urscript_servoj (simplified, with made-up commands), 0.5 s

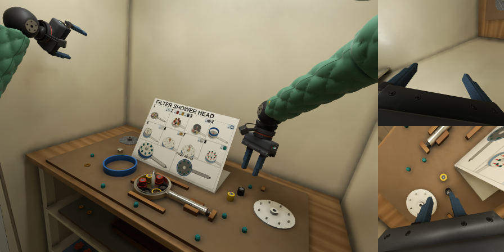R joints 80 103 -114 105 -87 62 -122, 389 -763 141, -9 15 -98, 86 51 0, 40. L joints 14 -5 -29 136 -10 -73 65, 665 -44 473, 93 -31 -22, 0 58 -82, 110. Torso joints 923. Base. Camera -244 -488 486, 95 -6 -32, -2 -99 12
right: servoj([1.4015, 1.7940, -1.9811, 1.8283, -1.5181, 1.0867, -2.1336])
right: rq_move(162)
left: servoj([0.2367, -0.0848, -0.5021, 2.3660, -0.1828, -1.2732, 1.1315])
left: rq_move(0)
set_torso([0.923])
set_base([0.000, 0.000, 0.0000])

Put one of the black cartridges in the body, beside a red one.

right: servoj([1.3919, 1.5417, -2.0326, 1.4703, -1.4006, 1.0219, -2.3999])
left: servoj([0.2344, -0.0833, -0.5019, 2.3703, -0.1824, -1.2732, 1.1315])
set_base([0.000, 0.000, -0.0005])
